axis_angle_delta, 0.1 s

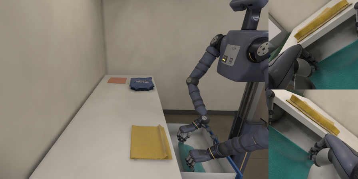R 349 52 746, 27 11 -96, 96 6 28, 0, tips 15 38 124, 22 52 126, 3 51 124, -12 47 122, -27 49 109. L 355 236 747, 27 -13 -95, -95 8 -29, 1, tips 16 -36 125, 22 -52 126, 3 -51 126, -13 -47 122, -28 -49 109. Base. Camera 687 900 1487, 0 -93 -38, -100 0 0

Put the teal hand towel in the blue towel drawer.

right position: 2.1 -0.1 -1.8; rotation: -0.04 -0.99 0.10 2.0; thumb: 0.6 4.3 -2.6; index: -0.4 -2.9 -1.5; middle: 0.2 -0.9 -0.6; little: -0.1 0.0 0.0
left position: 2.1 -0.1 -1.8; rotation: 0.04 -1.00 0.00 1.9; gripper: 0.0; thumb: 0.6 -4.6 -2.7; index: -0.5 2.8 -1.6; middle: 0.2 1.3 -0.8; ring: 0.0 0.0 0.0; little: 0.0 0.0 0.0
base: 0.0 0.0 0.0
